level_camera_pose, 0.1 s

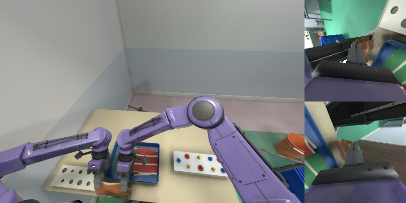R -123 583 60, -6 70 -71, -7 -72 -69, 4. L -240 581 69, -3 69 -72, 5 72 69, 4. Base. Head 3 44. Camera 1536, 0 70 72, 100 0 0
R469646265494570429493428431004 L440645267497569428505572569004 B500500500 E500500

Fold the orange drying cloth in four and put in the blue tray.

R469646265494570428493428431004 L440645267497569428505572569000
